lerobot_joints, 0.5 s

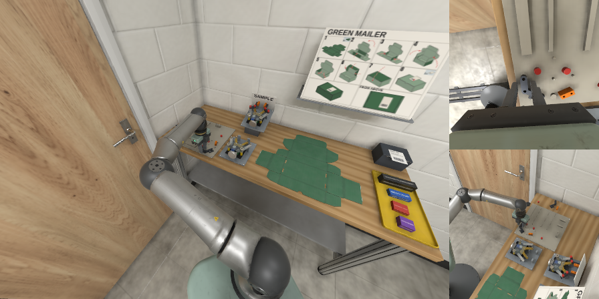R joints -41 76 -85 81 75 87 102, 646 13 22, 0 0 -100, 62 -78 0, 27. Torso joints 479. Base. Head -21 44. Camera 9 121 627, 67 -26 -69, -36 -93 0
{"j1.pos": -40.9, "j2.pos": 75.8, "j3.pos": -85.0, "j4.pos": 81.3, "j5.pos": 75.3, "j6.pos": 87.2, "j7.pos": 102.2, "grip.pos": 24, "t1.pos": 479.3, "forward.pos": 0.0, "left.pos": 0.0, "turn_left.pos": 0.0, "pan.pos": -20.9, "tilt.pos": 43.9}

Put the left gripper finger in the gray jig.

{"j1.pos": -41.0, "j2.pos": 76.8, "j3.pos": -85.3, "j4.pos": 81.5, "j5.pos": 76.4, "j6.pos": 87.2, "j7.pos": 102.0, "grip.pos": 24, "t1.pos": 479.3, "forward.pos": 0.0, "left.pos": 0.0, "turn_left.pos": 0.0, "pan.pos": -20.7, "tilt.pos": 43.8}
